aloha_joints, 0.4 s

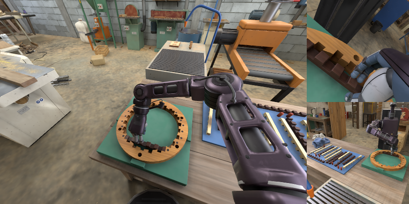R joints 95 10 -109 88 134 -76 -98, 369 54 82, -1 -4 -100, -96 28 0, 25, tips 12 21 104, 20 58 105, 5 59 105, -9 34 53, -18 33 48. Torso joints 587. Base. Camera 133 0 531, 71 1 -70, 2 -100 0
[1.663, 0.177, -1.904, 1.534, 2.347, -1.331, -1.705, 0.31, 0.012, 0.021, 0.104, 0.020, 0.058, 0.105, 0.005, 0.059, 0.105, -0.009, 0.034, 0.053, -0.018, 0.033, 0.048, 0.587, 0.000, 0.000, 0.000]

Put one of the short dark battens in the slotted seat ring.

[1.638, 0.171, -1.911, 1.519, 2.328, -1.323, -1.715, 0.31, 0.012, 0.021, 0.104, 0.020, 0.058, 0.105, 0.005, 0.059, 0.105, -0.009, 0.034, 0.055, -0.018, 0.033, 0.049, 0.587, 0.000, 0.000, 0.000]
